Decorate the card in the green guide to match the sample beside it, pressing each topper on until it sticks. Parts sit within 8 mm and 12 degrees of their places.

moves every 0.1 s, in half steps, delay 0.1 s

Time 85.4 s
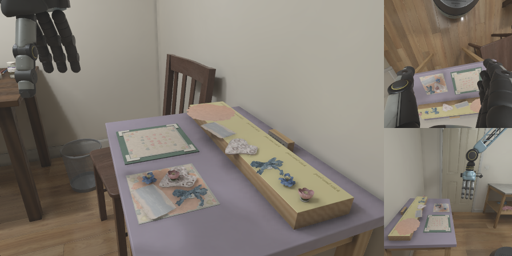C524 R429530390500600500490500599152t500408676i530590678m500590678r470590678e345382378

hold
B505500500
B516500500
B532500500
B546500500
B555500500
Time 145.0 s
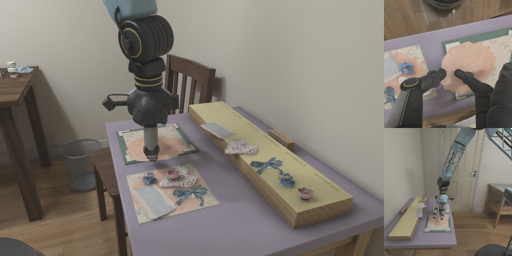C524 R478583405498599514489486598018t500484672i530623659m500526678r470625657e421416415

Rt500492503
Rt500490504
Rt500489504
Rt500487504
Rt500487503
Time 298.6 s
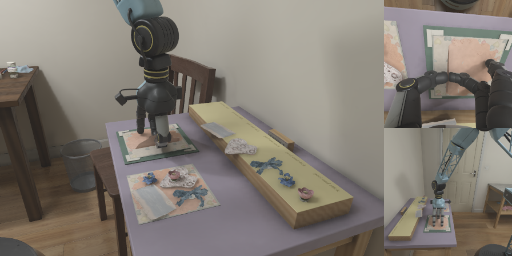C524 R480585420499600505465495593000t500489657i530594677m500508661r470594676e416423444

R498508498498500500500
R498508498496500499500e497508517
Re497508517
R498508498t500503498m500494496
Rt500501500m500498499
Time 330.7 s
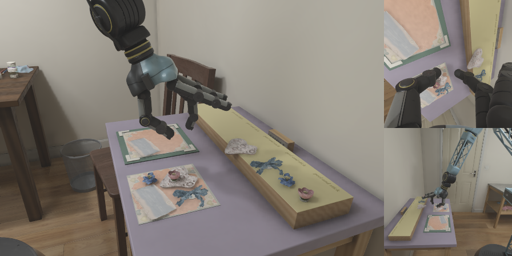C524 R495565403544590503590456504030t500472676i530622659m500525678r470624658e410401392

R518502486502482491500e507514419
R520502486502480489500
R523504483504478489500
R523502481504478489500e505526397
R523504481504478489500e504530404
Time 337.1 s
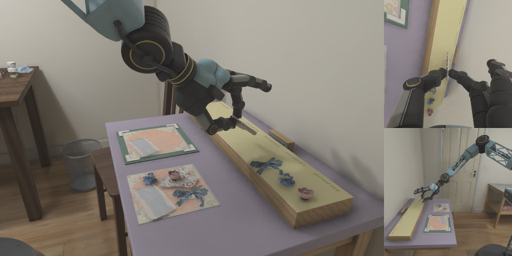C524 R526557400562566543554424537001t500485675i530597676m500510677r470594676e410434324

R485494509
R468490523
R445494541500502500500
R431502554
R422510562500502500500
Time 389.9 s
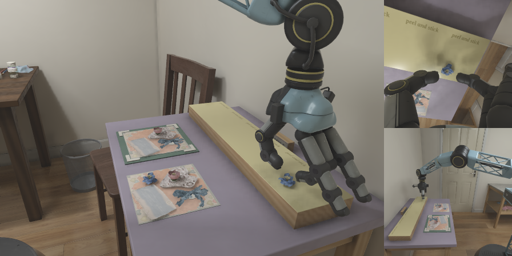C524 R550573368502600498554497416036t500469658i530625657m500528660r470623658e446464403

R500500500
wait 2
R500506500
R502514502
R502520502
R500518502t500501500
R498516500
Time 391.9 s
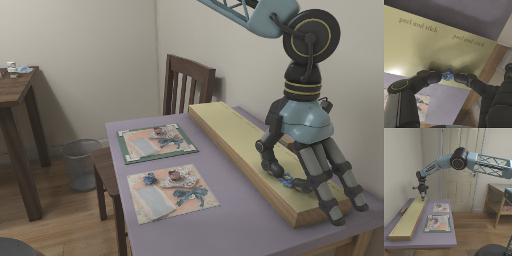C524 R550578368502600498554497416022t500476659i530625656m500521660r470621660e446467403

R500502498t500497498i500496504m500498498r500501499
Ri500494505r500499500
Rt500501499i500493506m500497499r500499501
Ri500496503
Ri500496503r500502499
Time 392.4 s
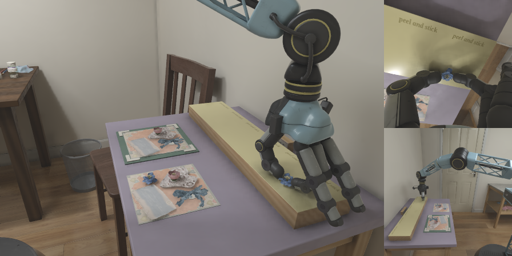C524 R550578368502600498554497416023t500474657i530619662m500520659r470618663e446468403

Ri500496503
hold
Rr500498501
R500498500r500497502
R500496500r500496503
R500494500
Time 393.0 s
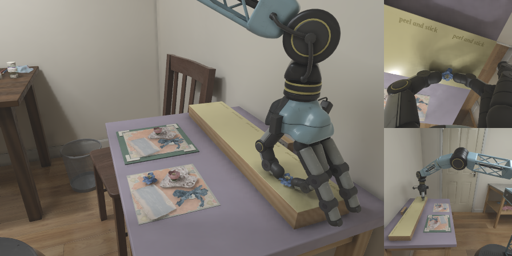C524 R550578368502600498554497416022t500475658i530615665m500520660r470617663e446467403

R500490500m500497499
R500486500
R500484500
R500482500t500502499e498494509
R500482500
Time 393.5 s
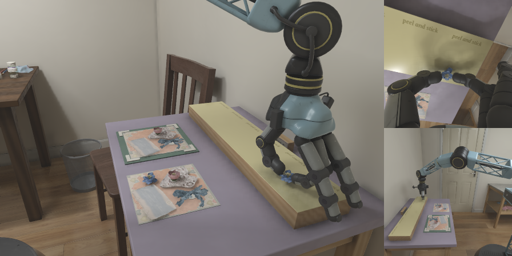C524 R550575368502600498554497416021t500475658i530615665m500519660r470615665e446466404

R500486500
hold
hold
hold
hold
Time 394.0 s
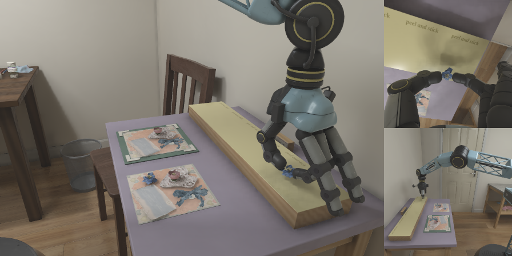C524 R550573368502600498554497416020t500476658i530615665m500519660r470615665e446465404

R486492511
R470484524498498500500
R449480542
R433486554498498498500
R420492562498498498500
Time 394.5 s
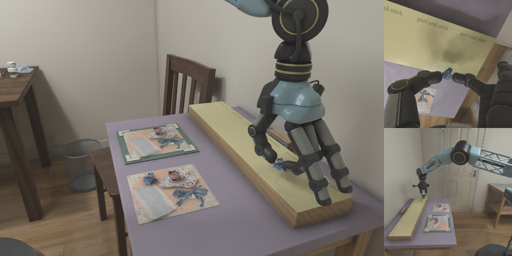C524 R543570374502600497555496417020t500476657i530615665m500519660r470615665e441452414

R415492567498496500500
R415496567498496500500
R417500565
R417502567498498500500e455450562
R417502567498496502500e453456560
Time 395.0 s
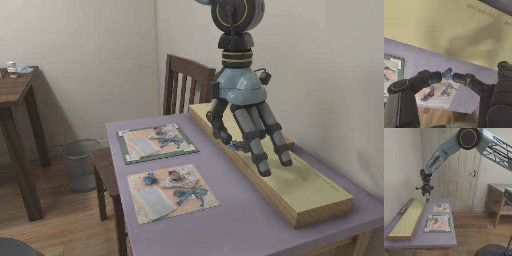C524 R521569391504600496557494418020t500476657i530615665m500519660r470615665e428433431

R417504567498496502500
R417506565498498500500
R417508567498498500500
R417508567
R419510567498496500500
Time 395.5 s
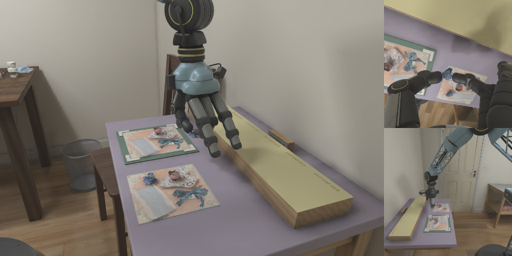C524 R499571408505600494559493420020t500476657i530615665m500519660r470615665e415422444

R417514565
R417516567498496500500
R419518567e454482546
R421520564498498500500e458486545
R422526562498498500500e461490540
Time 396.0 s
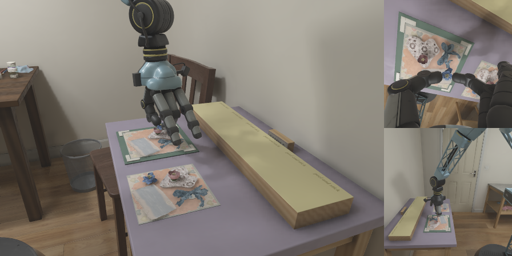C524 R478575426506600493561491421020t500476657i530615665m500519660r470615665e403416455

R433528554500498500500e472496532
R447530543500498500500
R467530527
R481530516
R491518506
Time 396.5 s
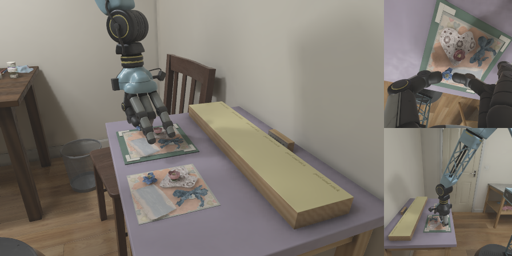C524 R464583437507599492562490422020t500476657i530615665m500519660r470615665e399417461

hold
R500500500
hold
hold
hold
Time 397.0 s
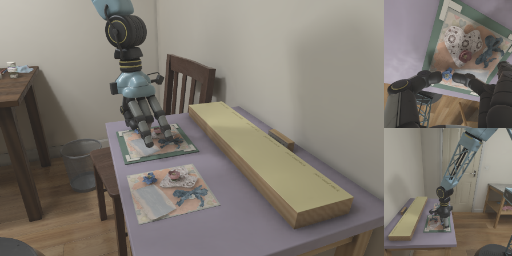C524 R463584437506600492562490422020t500476657i530615665m500519660r470615665e400417461

R500504500
R502508500
R502510500
R500508502
R500506500
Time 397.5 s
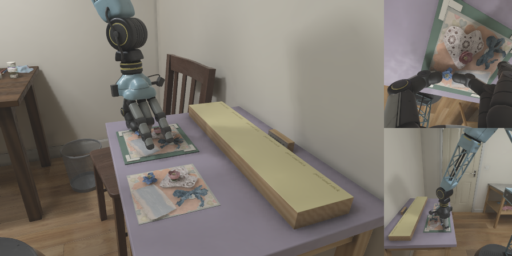C524 R463586438506600492562490422020t500476657i530615665m500519660r470615665e401419461

R500506500
hold
Rt500501500
Rt500500501m500499500
Rt500499500m500501500
hold
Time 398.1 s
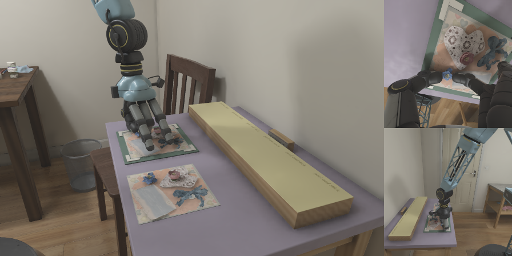C524 R464587438506600493562490422019t500476657i530615665m500519659r470615665e401419461

Rt500498500m500502500
Rt500498500
Rt500497500m500502500
Rt500498500
Rt500499500
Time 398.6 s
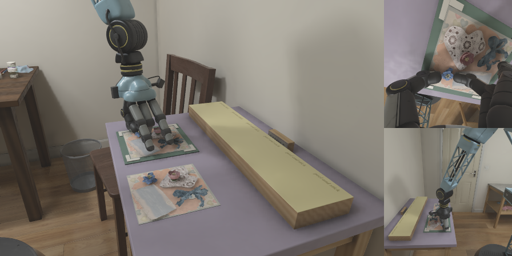C524 R463587438506600492562490422025t500473657i530615665m500522660r470615665e401419461

Rt500497500i500504497m500505500r500504497
Ri500507495r500507495
Rt500498501i500508494r500508494
Ri500506495r500506495
Rr500503497
Rt500499500m500501500
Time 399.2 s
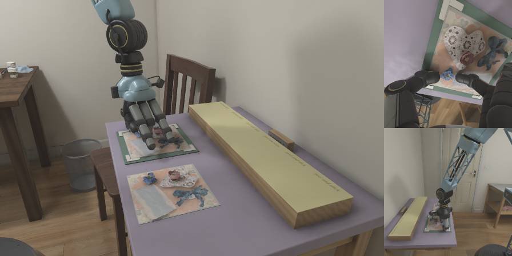C524 R463587438506600492562490422032t500471658i530623659m500526660r470623659e401419461

R500496500i500502498r500503497
R500492500
R500486500
R498484500
R491482508502504502500i500503497m500501500r500504496
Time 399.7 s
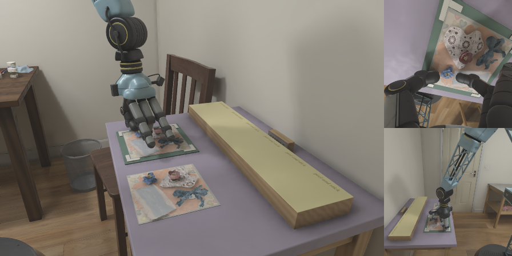C524 R463585438506600493562490422033t500470658i530623659m500527660r470622659e400417461

R485486515505510503500
R485496519505512503500
R487504517505512503500r500504496
R492504510
R496502503
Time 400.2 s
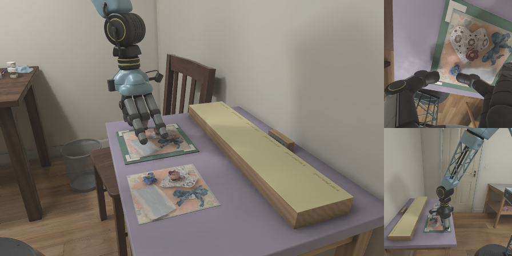C524 R460583441504600496556494417034t500470658i530622659m500528660r470622659e398416461

R498500500
hold
hold
R500504500
R502508500
R502508500
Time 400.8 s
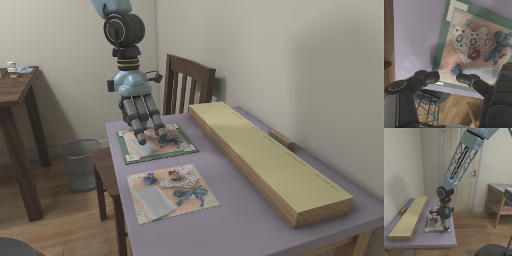C524 R460584442504600496556494417034t500470658i530622659m500528660r470622659e399417461

R500506498
R500504498
R500506498
R500506498
R500506500m500500501
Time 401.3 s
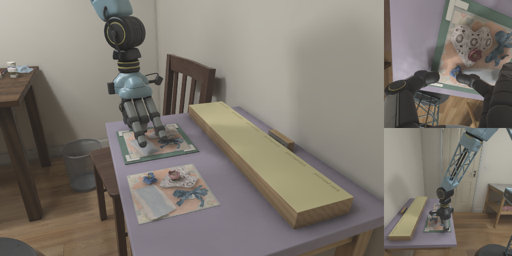C524 R460586441504600496556494417034t500470658i530622659m500527659r470622659e400417461

R500506500m500501502
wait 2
R498492500500500502500m500502503
R496478501t500498500m500504503
R494460501t500497500m500505502
R490446502t500498501m500501500
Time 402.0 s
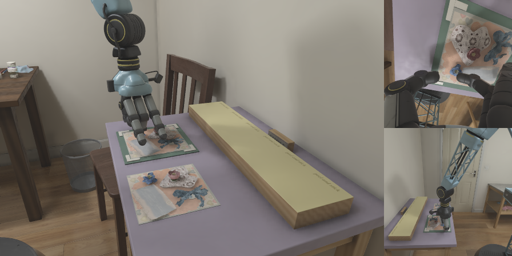C524 R460581441503600496555495417038t500469658i530622659m500530661r470622659e397415461

R483434505t500496500m500503499
R477430507t500499500m500500499
R473430507t500496500m500503499e438456504
R469434508t500499500m500501500
R471438508t500496501m500504501
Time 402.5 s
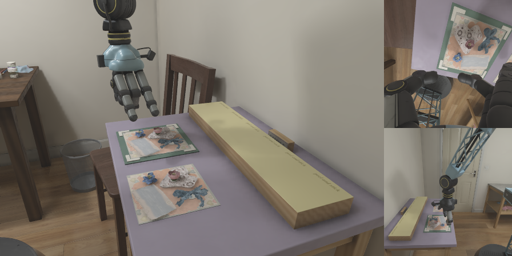C524 R453564443504600496555495417044t500466658i530622659m500533660r470622659e382402460

R471446508t500499501m500501500
R477460507t500496503m500504503
R481472506t500493508m500506508
Rt500493509m500507510
R498496500m500505507
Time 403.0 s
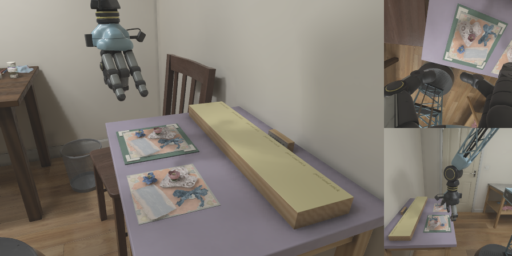C524 R448554445503600496555495417058t500459665i530622659m500540668r470622659e372395458

R502500500t500497504
Rt500500502
Rt500499501
Rt500501499
hold
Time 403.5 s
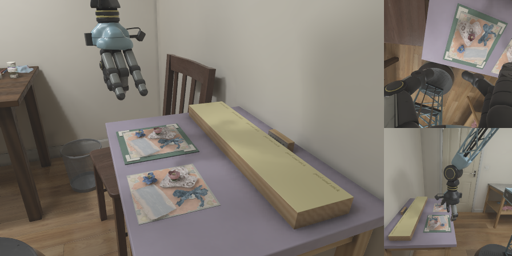C524 R448554445503600496556495417063t500455670i530622659m500542671r470622659e373396458

Rt500501499
hold
hold
hold
hold
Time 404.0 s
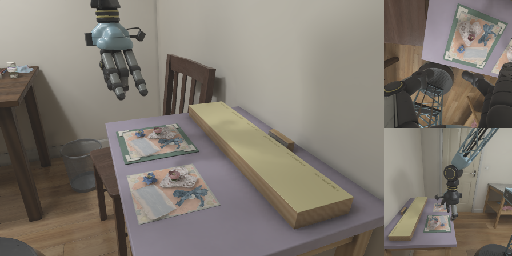C524 R448554445503600496556495417062t500456669i530622659m500542671r470622659e373396458

hold
hold
hold
hold
hold
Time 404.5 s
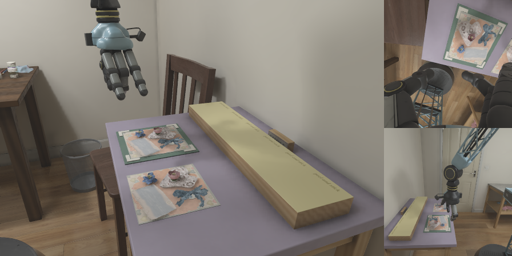C524 R448554445503600496556495417062t500456669i530622659m500542671r470622659e373396458

done
